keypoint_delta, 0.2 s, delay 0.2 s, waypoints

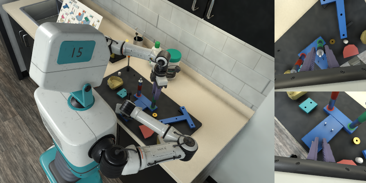R 50 1033 808, 8 83 55, 99 0 -15, 14. L 183 944 874, 0 100 0, 21 0 -98, 33. Base. Camera 1073, 6 73 69, 100 -9 0

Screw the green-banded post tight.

R500507502496502496505502494 L499501500536499527466500475 B500500500
